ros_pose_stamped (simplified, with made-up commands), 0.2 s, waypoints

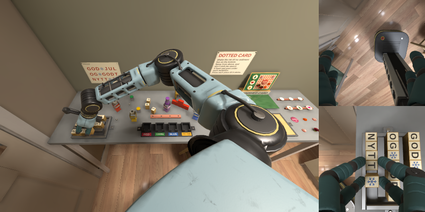R 566 -17 73, 35 35 -87, 71 -70 0, 17, tips 19 -17 131, 19 17 131, -19 17 131, -19 -17 131. L 282 259 297, 0 0 -100, 0 -100 0, 112, tips 19 66 131, 19 -66 131, -19 -66 131, -19 66 131. Base. Head -46 50. Camera 107 -54 592, 45 -46 -77, -71 -70 0
right_pose: {position: {x: 0.5659, y: -0.0171, z: 0.0734}, orientation: {x: -0.892, y: -0.373, z: -0.236, w: 0.099}}
right_gripper: {position: 0.0170}
right_thumb: {thumb_x: 0.0187, thumb_y: -0.0166, thumb_z: 0.1312}
right_index: {index_x: 0.0186, index_y: 0.0166, index_z: 0.1313}
right_middle: {middle_x: -0.0186, middle_y: 0.0174, middle_z: 0.1311}
right_ring: {ring_x: -0.0186, ring_y: -0.0175, ring_z: 0.1314}
left_pose: {position: {x: 0.2818, y: 0.2592, z: 0.2969}, orientation: {x: 1.000, y: 0.000, z: -0.001, w: 0.001}}
left_gripper: {position: 0.1117}
left_thumb: {thumb_x: 0.0186, thumb_y: 0.0661, thumb_z: 0.1311}
left_index: {index_x: 0.0186, index_y: -0.0661, index_z: 0.1310}
left_middle: {middle_x: -0.0186, middle_y: -0.0661, middle_z: 0.1310}
left_ring: {ring_x: -0.0186, ring_y: 0.0661, ring_z: 0.1310}
base: {forward: 0.0000, left: 0.0000, turn_left: 0.000}
head: {pan: -0.794, tilt: 0.873}

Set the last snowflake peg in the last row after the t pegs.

right_pose: {position: {x: 0.5663, y: -0.0156, z: 0.0608}, orientation: {x: -0.890, y: -0.377, z: -0.235, w: 0.100}}
right_thumb: {thumb_x: 0.0187, thumb_y: -0.0168, thumb_z: 0.1312}
right_index: {index_x: 0.0186, index_y: 0.0165, index_z: 0.1314}
right_middle: {middle_x: -0.0186, middle_y: 0.0053, middle_z: 0.1271}
right_ring: {ring_x: -0.0186, ring_y: -0.0048, ring_z: 0.1266}
left_pose: {position: {x: 0.2817, y: 0.2593, z: 0.2969}, orientation: {x: 1.000, y: 0.000, z: -0.001, w: 0.000}}
base: {forward: 0.0003, left: 0.0000, turn_left: 0.000}
